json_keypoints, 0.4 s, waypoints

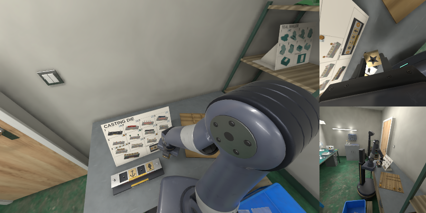R 273 162 129, 6 3 -100, -25 -97 -4, 42. Base. Head 9 45. Camera 21 167 765, 70 11 -71, 16 -99 0
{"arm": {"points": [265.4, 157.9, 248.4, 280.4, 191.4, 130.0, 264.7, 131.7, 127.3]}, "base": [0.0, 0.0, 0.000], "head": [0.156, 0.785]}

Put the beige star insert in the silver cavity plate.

{"arm": {"points": [204.5, 245.4, 261.5, 233.9, 262.6, 143.5, 195.8, 227.7, 140.3]}, "base": [0.1, 0.1, 0.000]}
